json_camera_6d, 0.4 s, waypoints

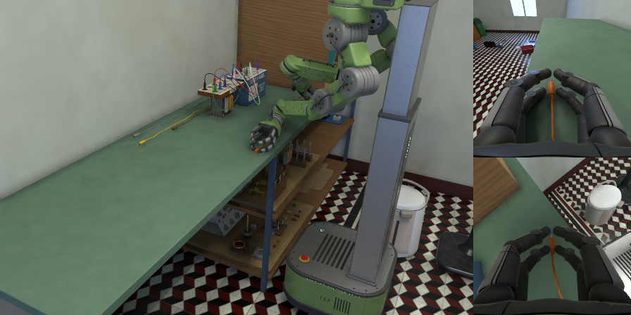R 347 -307 2129, 44 39 81, 51 64 -58, 3, tips 18 -10 146, 18 10 146, -18 11 147, -18 -11 147. L 81 -49 1721, -48 62 -63, -87 -24 43, 2, tips 18 9 147, 18 -9 147, -18 -18 148, -18 15 148. Base. Camera 742, 3 -90 -44
{"right": {"position": [0.347, -0.307, 2.129], "rotation": [0.742, -0.665, -0.082, 0.508, 0.638, -0.579], "gripper": 0.003, "thumb": [0.018, -0.010, 0.146], "index": [0.018, 0.010, 0.146], "middle": [-0.018, 0.011, 0.147], "ring": [-0.018, -0.011, 0.147]}, "left": {"position": [0.081, -0.049, 1.721], "rotation": [-0.114, -0.750, -0.651, -0.871, -0.240, 0.429], "gripper": 0.002, "thumb": [0.018, 0.009, 0.147], "index": [0.018, -0.009, 0.147], "middle": [-0.018, -0.018, 0.148], "ring": [-0.018, 0.015, 0.148]}, "base": [0.000, 0.000, 0.000]}

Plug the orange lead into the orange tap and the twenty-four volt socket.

{"right": {"position": [0.347, -0.307, 2.128], "rotation": [0.741, -0.666, -0.082, 0.509, 0.637, -0.579], "gripper": 0.003, "thumb": [0.018, -0.010, 0.146], "index": [0.018, 0.010, 0.146], "middle": [-0.018, -0.008, 0.138], "ring": [-0.018, 0.007, 0.139]}, "left": {"position": [0.082, -0.045, 1.721], "rotation": [-0.117, -0.748, -0.653, -0.872, -0.238, 0.429], "gripper": 0.003, "thumb": [0.018, 0.009, 0.147], "index": [0.018, -0.010, 0.147], "middle": [-0.018, -0.007, 0.147], "ring": [-0.018, 0.009, 0.147]}, "base": [0.000, 0.000, 0.000]}
